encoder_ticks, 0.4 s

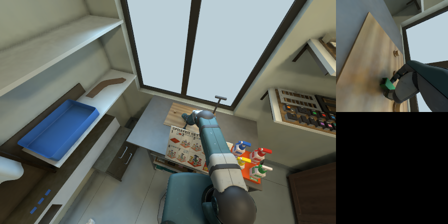R joints -12 92 60 -17 -39, 719 131 24, 30 -32 -90, 74 67 0, 7, tips 15 32 124, 15 64 125, 7 44 64. Torso joints 843. Base. Camera 14 187 1028, 60 11 -79, 19 -98 0
1911,3100,2731,1856,1603,7,15,32,124,15,64,125,7,44,64,843,0,0,2048

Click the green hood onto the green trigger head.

1912,3099,2725,1874,1617,13,15,28,124,15,69,125,7,44,65,843,0,0,2048
